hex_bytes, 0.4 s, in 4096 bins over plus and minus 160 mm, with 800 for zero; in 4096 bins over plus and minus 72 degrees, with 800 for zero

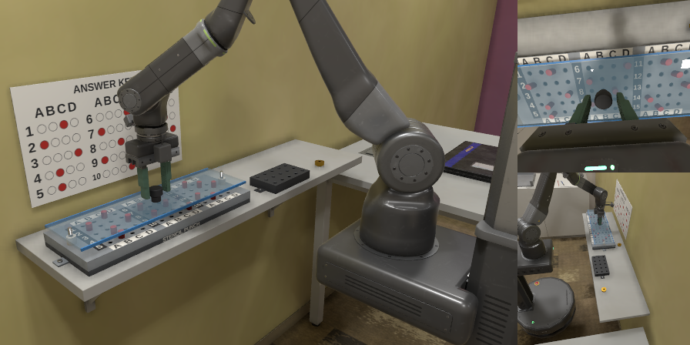R -228 416 968, 0 100 0, 65 0 76, 47. Base. Camera 498, 0 36 93, 100 -1 0

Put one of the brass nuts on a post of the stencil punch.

7F187568F80080080092E800800800
